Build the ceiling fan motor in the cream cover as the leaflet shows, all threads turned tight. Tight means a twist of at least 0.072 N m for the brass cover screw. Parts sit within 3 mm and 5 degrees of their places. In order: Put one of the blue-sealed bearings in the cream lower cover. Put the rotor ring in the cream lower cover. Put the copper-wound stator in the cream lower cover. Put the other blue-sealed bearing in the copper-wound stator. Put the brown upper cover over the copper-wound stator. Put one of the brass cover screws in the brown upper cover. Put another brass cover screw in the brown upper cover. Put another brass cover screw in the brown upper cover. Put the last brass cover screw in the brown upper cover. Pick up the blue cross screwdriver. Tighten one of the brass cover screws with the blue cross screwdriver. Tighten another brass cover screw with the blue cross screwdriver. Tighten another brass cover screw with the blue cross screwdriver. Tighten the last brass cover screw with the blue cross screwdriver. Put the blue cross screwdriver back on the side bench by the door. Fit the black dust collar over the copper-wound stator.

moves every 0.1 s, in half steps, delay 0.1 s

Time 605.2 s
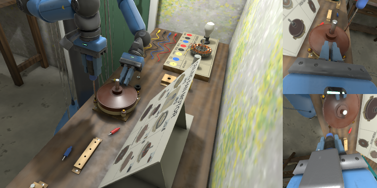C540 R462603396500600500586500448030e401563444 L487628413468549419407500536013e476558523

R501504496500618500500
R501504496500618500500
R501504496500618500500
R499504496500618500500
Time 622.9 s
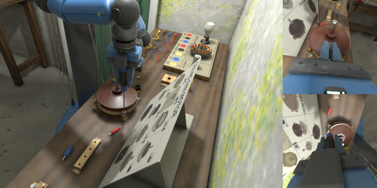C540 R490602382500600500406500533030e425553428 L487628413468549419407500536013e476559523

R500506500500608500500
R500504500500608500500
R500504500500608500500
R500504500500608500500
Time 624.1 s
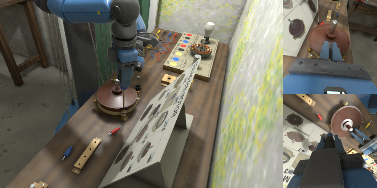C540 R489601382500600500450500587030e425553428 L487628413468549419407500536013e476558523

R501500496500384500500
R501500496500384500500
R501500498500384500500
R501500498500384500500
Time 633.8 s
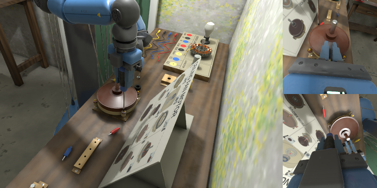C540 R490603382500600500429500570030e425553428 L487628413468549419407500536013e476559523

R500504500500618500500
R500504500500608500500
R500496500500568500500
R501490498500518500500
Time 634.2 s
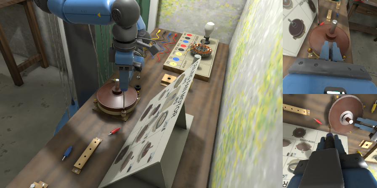C540 R490603383500600500507500600030e425553428 L487628413468549419407500536013e476559523

R501490498500456500500
R499494497500406500500
R499498497500386500500
R501500498500384500500
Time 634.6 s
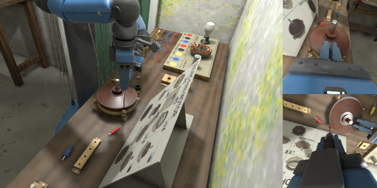C540 R490601383500600500481500598030e425553428 L487628413468549419407500536013e476558523

R501500498500384500500
R501500498500384500500
R501500498500384500500
R501500498500384500500
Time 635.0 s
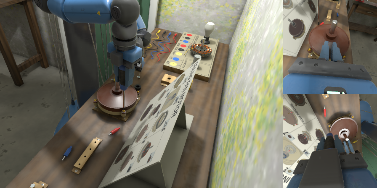C540 R490601382500600500412500548030e425553428 L487628413468549419407500536013e476558523

R501500498500384500500
R501500498500384500500
R501500498500384500500
R501500498500384500500
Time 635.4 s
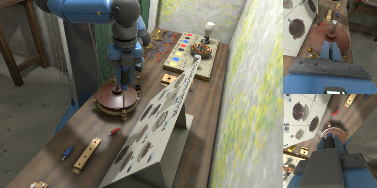C540 R490601382500600500407500462030e425553428 L487628413468549419407500536013e476558523

R503500499500384500500
R503500499500384500500
R502500501500384500500
R500500500500382500500
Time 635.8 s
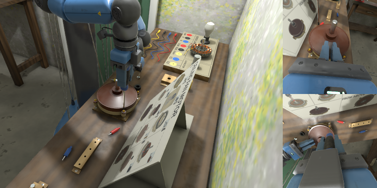C540 R490601382500600501471501404030e426552428 L487628413468549419407500536013e476558523

R500500500498384499500
R500500500498384499500
R500500500500382500500
R500498500500384500500
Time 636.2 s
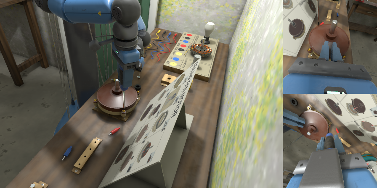C540 R490601382500600500556500417030e425553428 L487628413468549419407500536013e476558523

R500498500500384500500
R499500502500392500500
R500500500500432500500
R500500500500476500500
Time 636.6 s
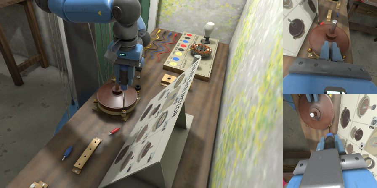C540 R490601383500600500599500489030e425553428 L487628413468549419407500536013e476558523

hold
hold
R503508499
R503516497500508500500
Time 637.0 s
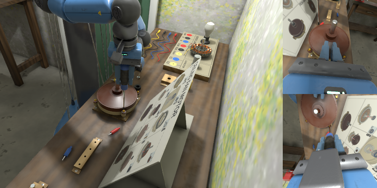C540 R490601383500600500600500499030e425553428 L487628413468549419407500536013e476558523

R501510498500548500500
R501504498500592500500
R499504497500614500500
R499504497500618500500
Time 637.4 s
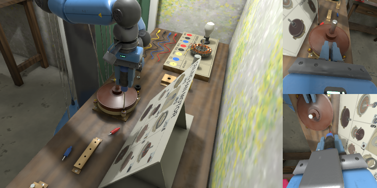C540 R490603383500600500593500464030e426553428 L487628413468549419407500536013e476558523

R499504497500618500500
R499504497500618500500
R499504497500618500500
R499504497500618500500
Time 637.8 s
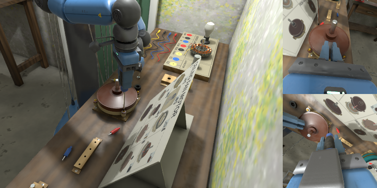C540 R490603382500600500531500405030e426553428 L487628413468549419407500536013e476558523

R499504497500618500500
R499504497500618500500
R498504499500616500500
R498504499500618500500
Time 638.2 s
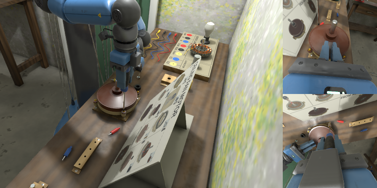C540 R490603382500600500445500416030e425553428 L487628413468549419407500536013e476559523

R498504499500618500500
R498504499500618500500
R498504499500618500500
R498504499500618500500
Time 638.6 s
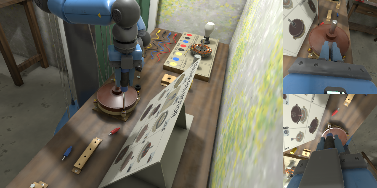C540 R490603382500600500401500489030e425553428 L487628413468549419407500536013e476559523

R500504500500618500500
R500504500500616500500
R500504500500616500500
R500504500500618500500
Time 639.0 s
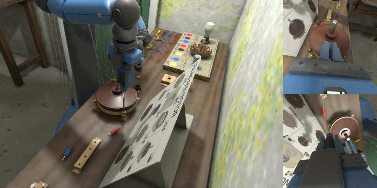C540 R490603382500600500429500570030e425553428 L487628413468549419407500536013e476559523

R500504500500618500500
R500504500500610500500
R501496498500570500500
R501490498500516500500
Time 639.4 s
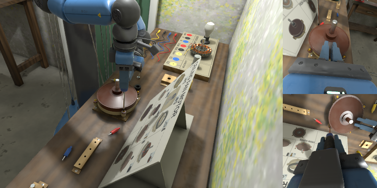C540 R490603383500600500507500600030e425553428 L487628413468549419407500536013e476558523

R499490497500454500500
R498494499500408500500
R499498497500388500500
R501500498500384500500
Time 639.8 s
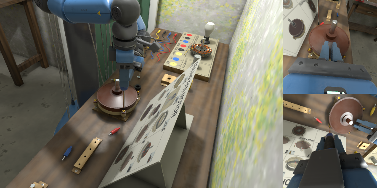C540 R490601383500600500481500598030e425553428 L487628413468549419407500536013e476558523

R501500498500384500500
R501500498500384500500
R501500498500384500500
R501500498500384500500
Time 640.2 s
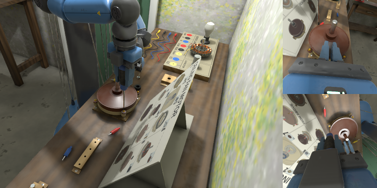C540 R490601382500600500412500548030e425553428 L487628413468549419407500536013e476558523

R501500498500384500500
R501500498500384500500
R501500498500384500500
R501500498500384500500
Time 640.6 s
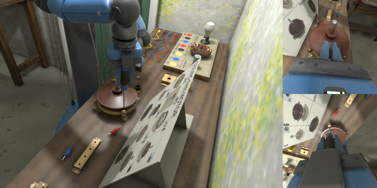C540 R490601382500600500407500462030e425553428 L487628413468549419407500536013e476558523

R503500499500384500500
R503500499500382500500
R502500501500382500500
R500500500500384500500
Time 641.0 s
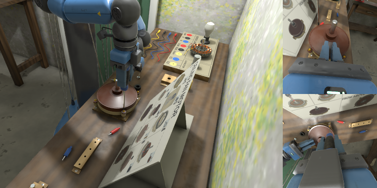C540 R490601382500600501471501404030e426553428 L487628413468549419407500536013e476558523

R500500500498384499500
R500500500498382499500
R500500500500384500500
R500498500500384500500
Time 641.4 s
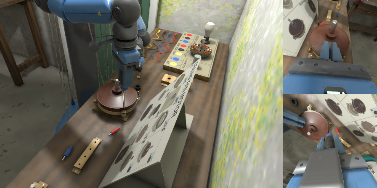C540 R490601382500600500556500417030e425553428 L487628413468549419407500536013e476558523

R500498500500384500500
R500500500500392500500
R500500500500432500500
R500500500500476500500
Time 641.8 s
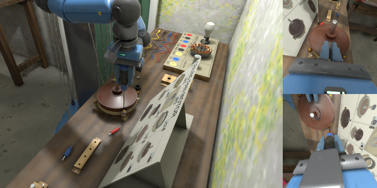C540 R490601383500600501599500488030e426553428 L487628413468549419407500536013e476558523

hold
hold
R503508497500500500500
R504516495500508500500
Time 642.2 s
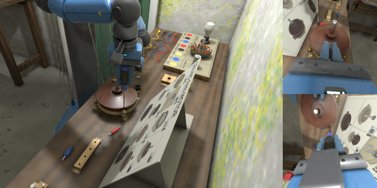C540 R490601383500600501600500499030e425553428 L487628413468549419407500536013e476558523

R501512496500550500500
R501504498498592499500
R498504499498612499500
R499504497498618499500
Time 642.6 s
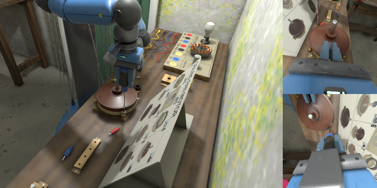C540 R490603382500600501593501464030e426552428 L487628413468549419407500536013e476558523

R499504497500618500500
R499504497500618500500
R499504497500618500500
R499504497500618500500
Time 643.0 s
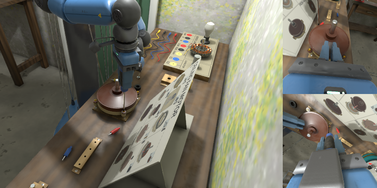C540 R490603382500600500531500405030e426553428 L487628413468549419407500536013e476558523

R499504497500618500500
R499504497500618500500
R498504499500618500500
R498504499500618500500
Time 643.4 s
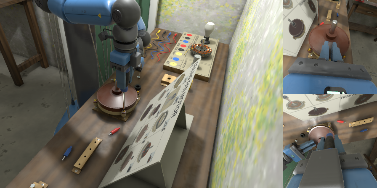C540 R490603382500600500446500416030e425553428 L487628413468549419407500536013e476559523

R498504499500618500500
R498504499500620500500
R500504500500620500500
R500504500500618500500
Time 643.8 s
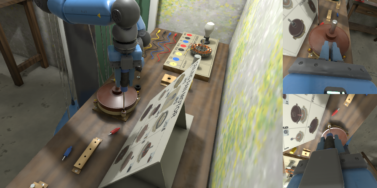C540 R490603382500600500401500489030e425553428 L487628413468549419407500536013e476559523

R500504500500616500500
R500504500500618500500
R500504500500618500500
R500504500500618500500
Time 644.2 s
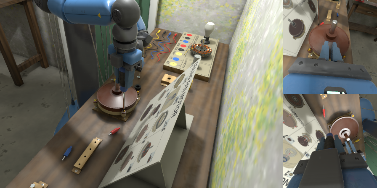C540 R490603382500600500429500570030e425553428 L487628413468549419407500536013e476559523

R500504500500618500500
R500504500500610500500
R500496500500570500500
R501490498500518500500
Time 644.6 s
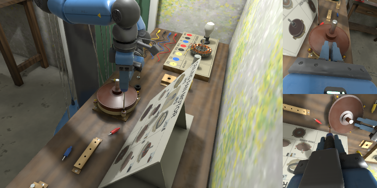C540 R490603383500600500507500600030e425553428 L487628413468549419407500536013e476558523

R501490498500458500500
R499494497500414500500
R498498499500396500500
R499500497500392500500
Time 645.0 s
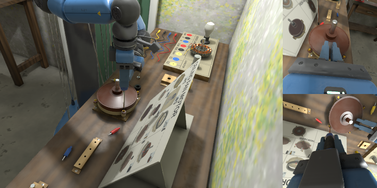C540 R490601383500600500484500599030e425553428 L487628413468549419407500536013e476558523

R501500498500390500500
R501500498500392500500
R501500498500392500500
R501500498500392500500
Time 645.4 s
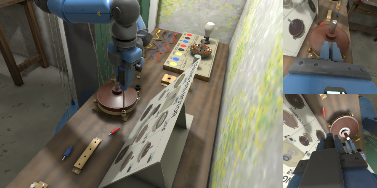C540 R490601382500600500417500555030e425553428 L487628413468549419407500536013e476558523

R501500498500392500500
R501500498500390500500
R501500498500390500500
R501500498500392500500
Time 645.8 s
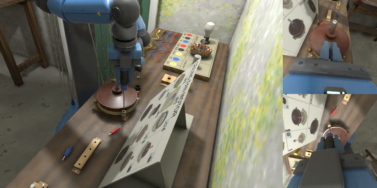C540 R490602382500600500403500476030e425553428 L487628413468549419407500536013e476558523

R501500498500392500500
R501500498500392500500
R503500499500392500500
R502500501500398500500
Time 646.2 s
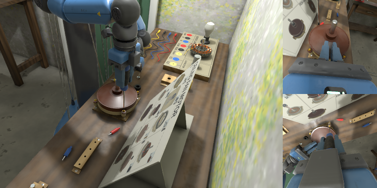C540 R490602382500600501452501412030e425553428 L487628413468549419407500536013e476558523

R500500500500436500500
hold
hold
R501498498500500500500
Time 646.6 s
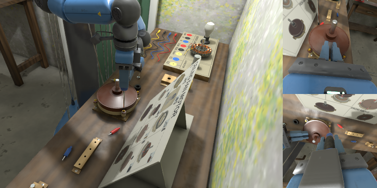C540 R490602382500600501499501400030e426553428 L487628413468549419407500536013e476558523

hold
R500502500
R502510501
R503514499500508500500
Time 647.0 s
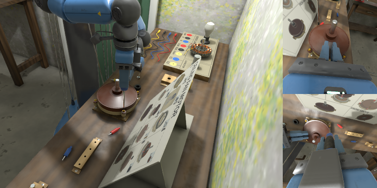C540 R490602382500600501499501400030e426553428 L487628413468549419407500536013e476558523

R501510498500546500500
R498504499500586500500
R498504499500604500500
R498504499500610500500
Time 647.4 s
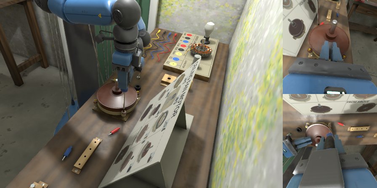C540 R490603382500600500466500406030e426553428 L487628413468549419407500536013e476558523

R498504499500610500500
R498504499500610500500
R498504499500610500500
R498504499500610500500
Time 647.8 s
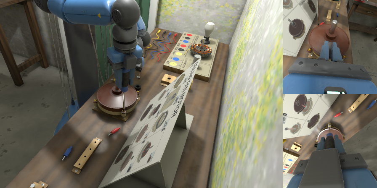C540 R490603382500600500408500461030e425553428 L487628413468549419407500536013e476558523

R500504500502610501500
R500504500502610501500
R500504500500610500500
R500504500500610500500
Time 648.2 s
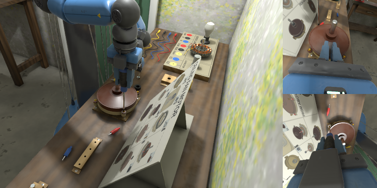C540 R490603382500600500409500542030e425553428 L487628413468549419407500536013e476558523

R500504500500610500500
R500504500500610500500
R500504500500612500500
R500504500500604500500
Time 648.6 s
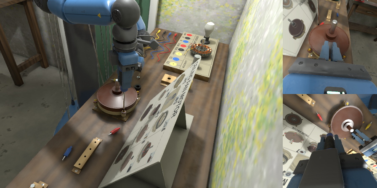C540 R490603383500600500468500595030e425553428 L487628413468549419407500536013e476559523

R501504498500566500500
R501504498500526500500
hold
R499504497500504500500
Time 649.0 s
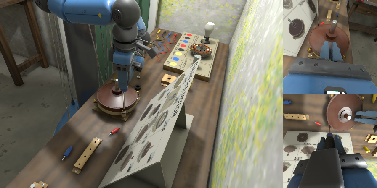C540 R490603383500600500516500599030e425553428 L487628413468549419407500536013e476559523

hold
R500502500500498500500
R500498500500492500500
R503484499500484500500
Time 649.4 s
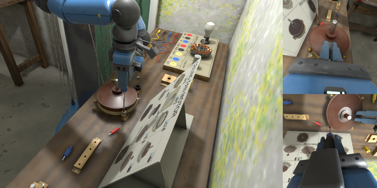C540 R490603383500600500516500599030e425553428 L487628413468549419407500536013e476559523

R504472499500472500500
R514480503500438500500
R521494506500404500500
R523498508500390500500
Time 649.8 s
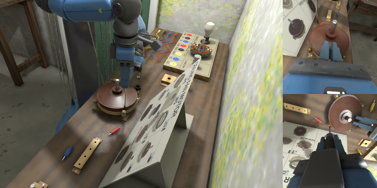C540 R491599383500600500489500599030e426552428 L487628413468549419407500536013e476558523

R522498510500388500500
R522500510500388500500
R521500512500388500500
R520500516500386500500
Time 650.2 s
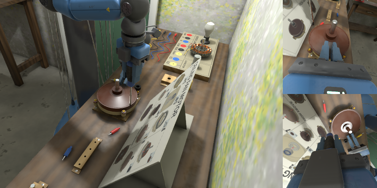C540 R496599385500600500418500557030e429551428 L487628413468549419407500536013e476558523

R520500516500386500500
R519500517500386500500
R519498519500386500500
R516500521500388500500
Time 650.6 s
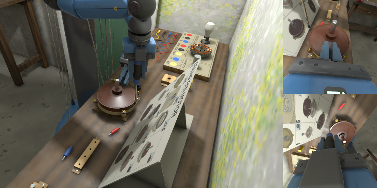C540 R500599389500600500403500475030e432550429 L487628413468549419407500536013e476558523

R513500522500388500500
R511500523500386500500
R511500523500386500500
R508500524500388500500
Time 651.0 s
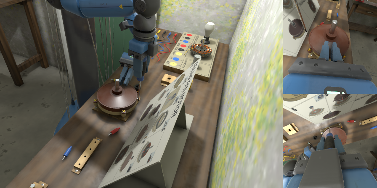C540 R504599394500600500457500410030e433550431 L487628413468549419407500536013e476558523

R506500525500388500500
R503500527500386500500
R503500527500386500500
R499500525500386500500
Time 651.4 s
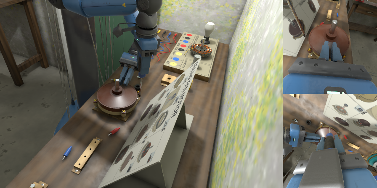C540 R505599400500600500540500408030e433550433 L487628413468549419407500536013e476558523

R498500525500388500500
R495500526500388500500
R493500525500388500500
R494500523500390500500
